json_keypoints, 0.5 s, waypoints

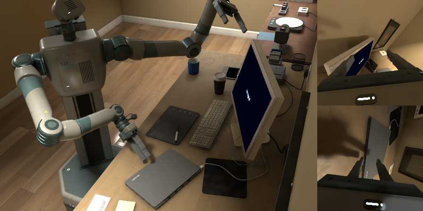R 531 206 57, 70 33 -64, 58 27 77, 50. L 331 770 543, 94 -11 -34, 10 -84 54, 128. Camera 1663 -55 1199, -77 24 -59, 33 94 -6
{"right": {"points": [447.4, 166.5, 134.3, 510.7, 196.2, 30.7, 551.0, 215.1, 84.3]}, "left": {"points": [218.6, 783.0, 583.9, 338.0, 708.0, 583.0, 323.7, 832.2, 503.8]}}

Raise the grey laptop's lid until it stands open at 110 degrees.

{"right": {"points": [471.7, 179.3, 116.1, 534.5, 207.8, 11.9, 575.4, 226.8, 65.0]}}
